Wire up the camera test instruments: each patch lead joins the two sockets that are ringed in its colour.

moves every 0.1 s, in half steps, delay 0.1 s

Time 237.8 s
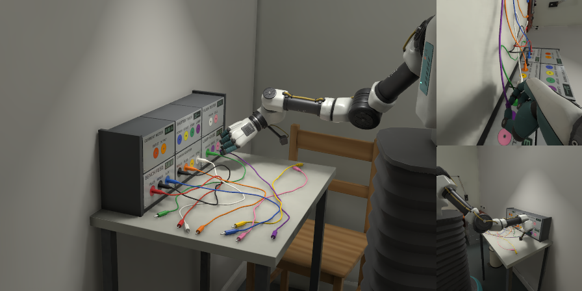C517 R508636689430564531462503408001t518534606i519557608m506545564r490543557l478542551e614587654

R489494504500492500500
R488496503500494500500
R489494501
R490494500
R494494501
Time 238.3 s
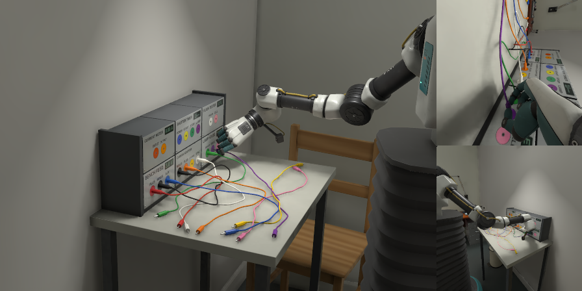C517 R504636691429565528466504406001t518534606i519557608m506545564r490543557l478542551e607584653

R497494500
hold
R498494499
hold
hold
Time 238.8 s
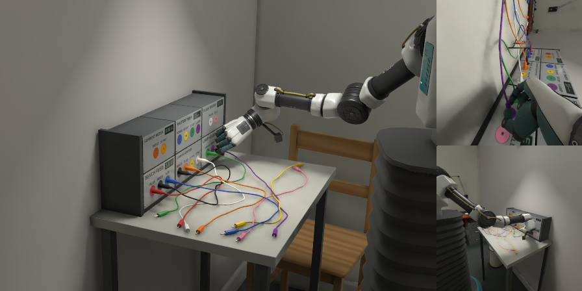C517 R504635691429565529466504406001t518534606i519557608m506545564r490543557l478542551e606583653

Rt500505498i501495497
Rt500506497i501494496m500500499r500500499
Rt500507497i501493496
Rt501511495i502489494
R498494499t501515492i503486491
R494494501
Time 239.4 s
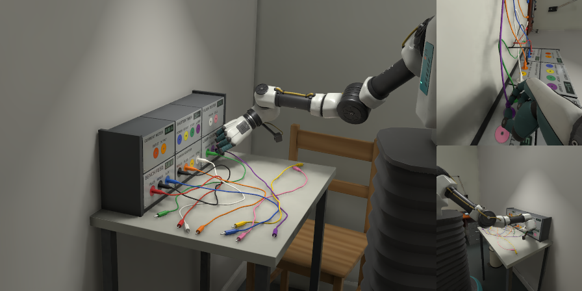C517 R504635691429565529465504406001t518535606i520557608m506545563r490543556l478542551e605583653

R492494501t501514493i502487492
R492494501t502515492i503485491
hold
Rl500500499
Ri503486491
